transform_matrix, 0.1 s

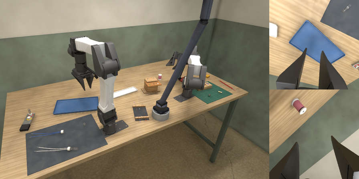R 266 -329 133, 94 10 -34, 10 85 51, 75. L 271 316 160, 10 0 -100, -11 99 -1, 33. Camera -570 601 660, 70 -50 -51, -58 -82 2
right matrix: -0.339 0.095 0.936 0.266 0.513 0.852 0.099 -0.329 -0.788 0.514 -0.338 0.133; gripper: 0.075
left matrix: -0.989 -0.112 0.098 0.271 -0.113 0.994 0.001 0.316 -0.097 -0.010 -0.995 0.160; gripper: 0.033

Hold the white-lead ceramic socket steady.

left matrix: -0.966 -0.217 0.143 0.264 -0.215 0.976 0.025 0.358 -0.145 -0.006 -0.989 0.149
